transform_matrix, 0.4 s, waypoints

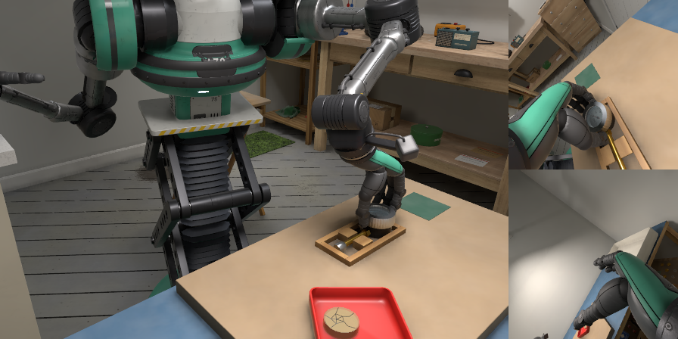R 318 -386 1099, 70 71 11, 71 -70 4, 96, tips 15 -12 123, 21 106 124, 4 106 125, -13 107 122, -28 104 102. L 522 152 878, -1 0 -100, 26 -97 0, 53, tips 15 -13 125, 21 -81 126, 4 -81 125, -12 -80 122, -28 -82 109. Base. Camera 1026 -290 1248, -84 36 -41, 39 92 1
right matrix: -0.100 0.709 0.698 0.318 -0.048 -0.704 0.709 -0.386 0.994 0.037 0.105 1.099; gripper: 0.096; thumb: 0.015 -0.012 0.123; index: 0.021 0.106 0.124; middle: 0.004 0.106 0.125; ring: -0.013 0.107 0.122; little: -0.028 0.104 0.102
left matrix: 0.965 0.260 -0.011 0.522 0.260 -0.966 -0.002 0.152 -0.011 -0.001 -1.000 0.878; gripper: 0.053; thumb: 0.015 -0.013 0.125; index: 0.021 -0.081 0.126; middle: 0.004 -0.081 0.125; ring: -0.012 -0.080 0.122; little: -0.028 -0.082 0.109
base: 0.000 0.000 0.000

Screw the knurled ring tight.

right matrix: -0.101 0.709 0.698 0.318 -0.048 -0.704 0.709 -0.385 0.994 0.038 0.105 1.099
left matrix: 1.000 0.019 -0.011 0.521 0.019 -1.000 0.000 0.153 -0.011 0.000 -1.000 0.877; gripper: 0.035; thumb: 0.018 -0.052 0.113; index: 0.021 -0.059 0.121; middle: 0.004 -0.069 0.123; ring: -0.012 -0.075 0.122; little: -0.028 -0.077 0.109
